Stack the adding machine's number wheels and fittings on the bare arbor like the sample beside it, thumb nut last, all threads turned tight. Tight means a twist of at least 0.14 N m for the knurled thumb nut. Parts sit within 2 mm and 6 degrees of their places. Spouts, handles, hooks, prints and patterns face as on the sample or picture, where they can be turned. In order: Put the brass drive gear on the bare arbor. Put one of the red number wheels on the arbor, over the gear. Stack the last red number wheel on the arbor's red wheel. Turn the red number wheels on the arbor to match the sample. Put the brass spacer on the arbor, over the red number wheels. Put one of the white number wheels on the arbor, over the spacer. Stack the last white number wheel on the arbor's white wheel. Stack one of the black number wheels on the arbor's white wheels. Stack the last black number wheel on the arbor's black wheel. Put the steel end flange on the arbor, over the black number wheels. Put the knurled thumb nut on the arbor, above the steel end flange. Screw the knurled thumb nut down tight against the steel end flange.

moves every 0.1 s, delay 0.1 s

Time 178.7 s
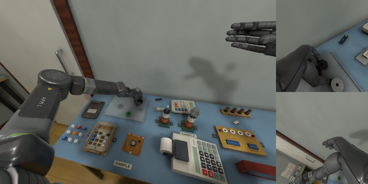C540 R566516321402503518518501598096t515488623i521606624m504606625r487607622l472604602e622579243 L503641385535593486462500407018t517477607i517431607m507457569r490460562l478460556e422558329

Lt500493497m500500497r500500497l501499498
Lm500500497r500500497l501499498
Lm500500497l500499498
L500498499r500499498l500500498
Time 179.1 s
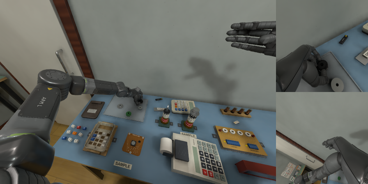C540 R566516321402503518518501598096t515488623i521606624m504606625r487607622l472604602e622579243 L503641385535593486462500408018t518476607i517431608m507456565r490459559l479459553e422558329

L501491498
L502482496500499500500m500499498r500499498l500499498
L507473489500496500500
L513467481500493500500
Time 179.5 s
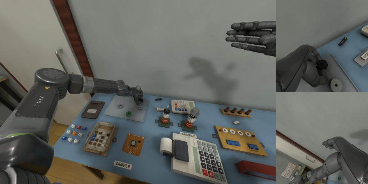C540 R566516321402503518518501598096t515488623i521606624m504606625r487607622l472604602e622579243 L504635383535593486464500407018t518476607i517431608m507456563r490458557l478458551e420555328

L517462475500491500500m500499500r499499499
L519459473500490500500t500492497i502508497
L519457472500490500500t500490496i502510496
L519458471499490500500t500489496i502511496e507481501
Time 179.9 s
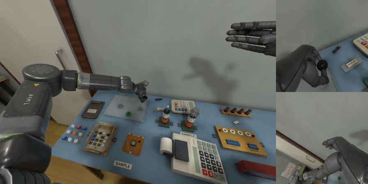C540 R566516321402503518518501598096t515488623i521606624m504606625r487607622l472604602e622579243 L512618373536593492478500402018t518476607i517431608m507455563r490457556l478458551e417550327

L520458470499490500500t500487496i502513495e511478502
L521460469500490500500t500486495i502514494e516479503
L524465466500490500500t500485494e523481505
L525472463500489500500e528480505
